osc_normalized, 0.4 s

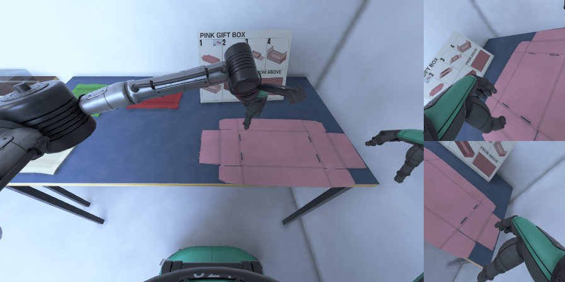R 377 -487 123, 0 0 -100, 100 0 0, 96, tips 15 -12 123, 21 106 124, 4 106 125, -13 107 122, -28 104 102. L 489 -120 171, 0 1 -100, -84 55 1, 54, tips 15 -14 124, 21 -83 126, 4 -85 125, -12 -85 122, -27 -84 111. Base. Head 0 44. Camera 136 0 507, 62 0 -78, 0 -100 0

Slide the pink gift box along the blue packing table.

[0.000, 0.000, 0.000, 0.000, 0.000, 0.000, -1.00, 0.000, 0.000, 0.000, 0.000, 0.000, 0.000, 0.000, 0.000, 0.000, 0.000, 0.000, 0.000, 0.000, 0.000, 0.000, 0.003, -0.071, -0.130, -0.001, 0.001, -0.368, -0.24, 0.000, 0.000, 0.000, 0.000, 0.000, 0.000, 0.000, 0.000, 0.000, 0.000, 0.000, 0.000, 0.000, 0.000, 0.000, 0.000, 0.000, 0.000, 0.000, 0.000]
